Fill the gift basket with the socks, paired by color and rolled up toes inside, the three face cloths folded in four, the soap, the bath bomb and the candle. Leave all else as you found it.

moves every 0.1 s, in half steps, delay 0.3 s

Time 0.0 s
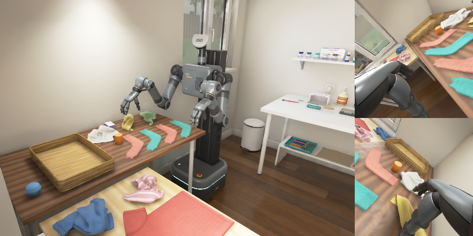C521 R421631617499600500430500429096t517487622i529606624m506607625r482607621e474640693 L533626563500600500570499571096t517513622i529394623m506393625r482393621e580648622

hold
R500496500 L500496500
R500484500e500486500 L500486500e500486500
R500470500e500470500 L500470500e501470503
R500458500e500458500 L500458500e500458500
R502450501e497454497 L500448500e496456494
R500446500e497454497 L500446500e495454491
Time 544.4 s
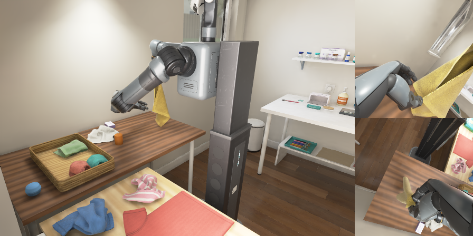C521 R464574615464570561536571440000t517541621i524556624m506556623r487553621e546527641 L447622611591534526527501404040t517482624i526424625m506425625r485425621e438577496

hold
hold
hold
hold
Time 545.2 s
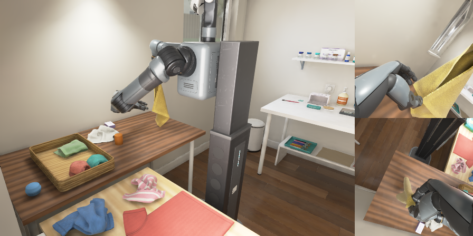C521 R464574615464570561536571440000t517541621i524556624m506556623r487553621e546527641 L447622611591534526527501404040t517482624i526424625m506425625r485425621e438577496

L510500495
L521500491
L527500491499500502500
R500498500 L527500491
L525498491
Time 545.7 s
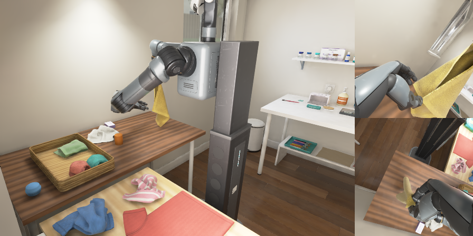C521 R464574615464570561536571440000t517541621i524556624m506556623r487553621e546527641 L448622610590534526527501404040t517482624i526424625m506425625r485425621e438578495

L525500491498500499500t500498500i500502500m500502500r500502500
L525500491t500496500
L524500492t500498500m500502500r500502500
L526500495t500498500i500501500r500502500
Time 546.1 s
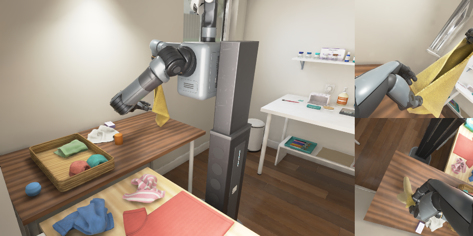C521 R464574615464570561536571440000t517541621i524556624m506556623r487553621e546527640 L454622608590535526527500404040t517482624i526425625m506425625r485425621e438578491

L524500494t500493499i500504500m500503500
L515500495t500498500i500501500m500501500r500503500
Lt500501500i500501500r500500499
Lr500499500
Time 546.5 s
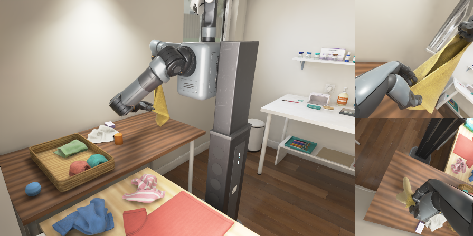C521 R464574615464570561536571440000t517541621i524556624m506556623r487553621e546527641 L460622607590535526527500404035t517479624i526427625m506427625r485427621e438579488

Lr500499500
hold
hold
hold
